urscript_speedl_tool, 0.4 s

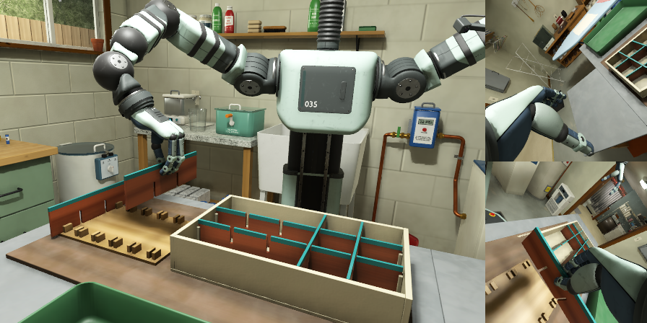R -137 179 626, 0 100 1, 97 0 -26, 1, tips 13 32 105, 17 46 106, 3 45 105, -10 40 103. L 457 21 564, 0 100 0, 16 0 99, 81, tips 13 10 103, 18 -89 104, 3 -89 105, -11 -90 102. Base. Camera 334, 1 25 97, 100 -3 0

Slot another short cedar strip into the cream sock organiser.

speedl(in_tool([-0.021, 0.229, 0.002, -0.02, 0.03, -0.04]), a=5) # right
rq_move(255) # right
set_thumb([0.000, 0.000, 0.000]) # right
set_index([0.000, 0.000, 0.000]) # right
set_middle([0.000, 0.000, 0.000]) # right
set_ring([0.000, 0.000, 0.000]) # right
speedl(in_tool([-0.001, 0.000, 0.000, 0.00, 0.00, 0.00]), a=5) # left
rq_move(0) # left
set_thumb([0.000, 0.000, 0.000]) # left
set_index([0.000, 0.000, 0.000]) # left
set_middle([0.000, 0.000, 0.000]) # left
set_ring([0.000, 0.000, 0.000]) # left
set_base([0.000, 0.000, 0.000])
